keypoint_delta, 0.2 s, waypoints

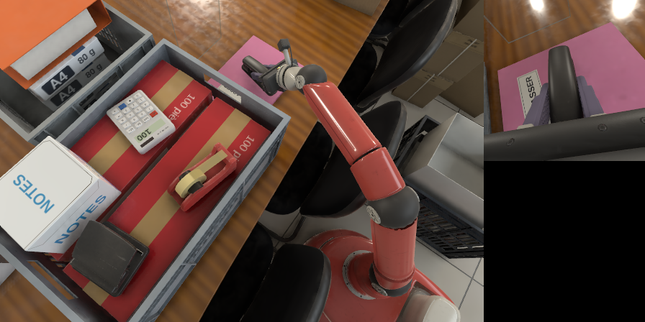R 73 722 566, -50 63 59, 77 1 64, 35. Camera 808, 2 94 35, 100 -2 0

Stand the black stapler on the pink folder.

R499505503529500525475500479
